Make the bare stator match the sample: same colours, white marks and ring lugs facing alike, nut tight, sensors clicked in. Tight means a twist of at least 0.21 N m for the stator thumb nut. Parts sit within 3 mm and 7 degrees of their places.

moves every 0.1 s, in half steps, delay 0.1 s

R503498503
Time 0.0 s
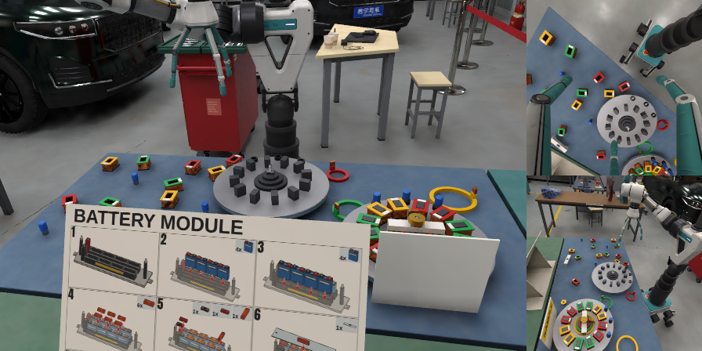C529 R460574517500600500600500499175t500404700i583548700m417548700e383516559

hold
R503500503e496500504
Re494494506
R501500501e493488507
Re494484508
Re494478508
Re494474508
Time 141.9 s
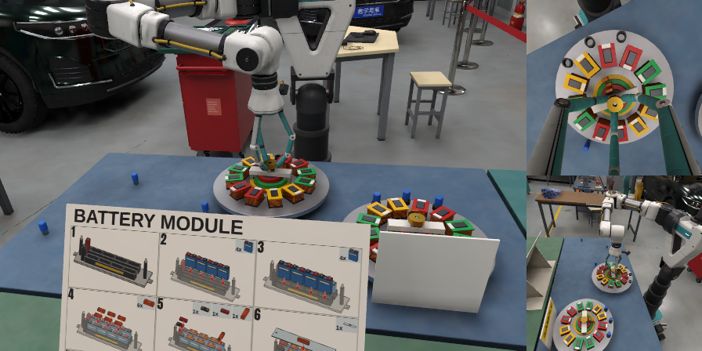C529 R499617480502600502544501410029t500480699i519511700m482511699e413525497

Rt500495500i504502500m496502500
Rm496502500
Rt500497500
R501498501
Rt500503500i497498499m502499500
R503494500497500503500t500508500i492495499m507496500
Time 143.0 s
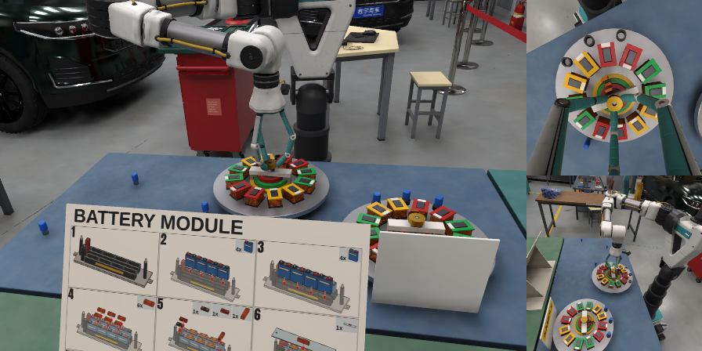C529 R499617480500600501544500410027t500480699i518510699m483509699e414524496

R504496501499618501500
R504496501499632501500
R504496501500636500500t500510497i488495496m508496497
R503496500500638500500t500511497i487493496m511495496e490508510
R503496500500638500500t500512496i487492495m513494495
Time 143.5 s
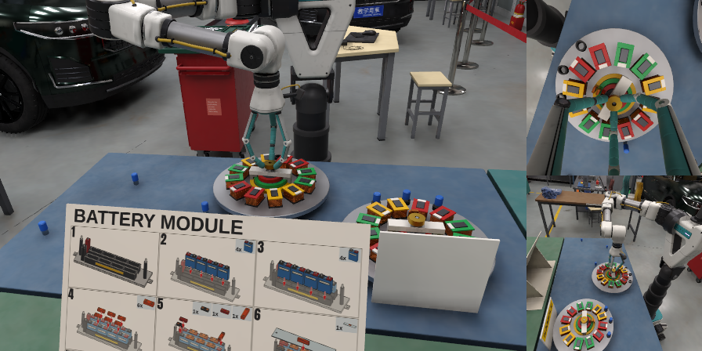C529 R499616480500600501459501409026t500481699i517510699m483509699e414526496

R503496500499638501500m512494496
R503496500499638501500e493504507
R501496499499638501500t500511497
R501496499500638500500
R501496499500638500500
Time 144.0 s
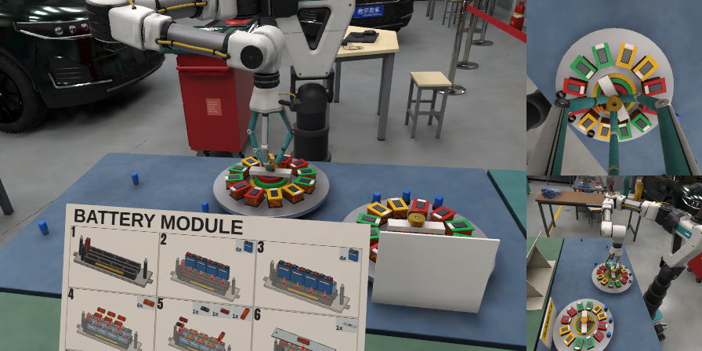C529 R499617480500600501401500485025t500481699i517509699m483509699e414527496

R501496499499638501500e493506507
R501496499499636501500
R501496499499636501500
R501496499500638500500e490504510
R500496500500638500500i487490495m513493495
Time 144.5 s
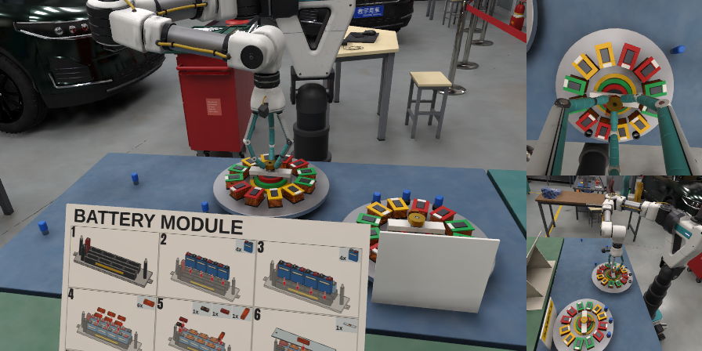C529 R499617480500600500433500574025t500482699i517510699m483509699e413529496

R500496500500638500500
R500496500501638501500
R499496499501638501500i485492495m507485496e491506508
R500496500501638501500
R500496500499630501500i487491495m504484497
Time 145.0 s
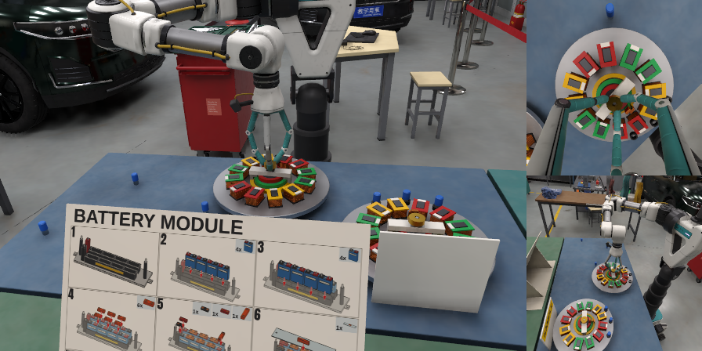C529 R499617480501600501526499596025t500481699i517510699m487514698e413531497

R500498500499594501500
hold
R501496499i489491496m507485496
hold
hold
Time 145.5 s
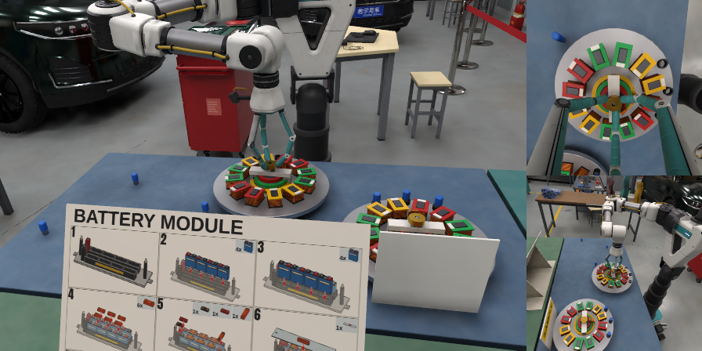C529 R499617480501600500570499571025t500481699i516510699m485512699e413532497

Ri490491496m506485496
R501494499t500506498i495495498m503492498
R501490499t500501500i500500499m501500500
R501486499499492501500t500499500i501500500m499501500
R501484499500478500500t500498500i501501500m498500500
R501488501500446500500t500497500i501500500m498500500
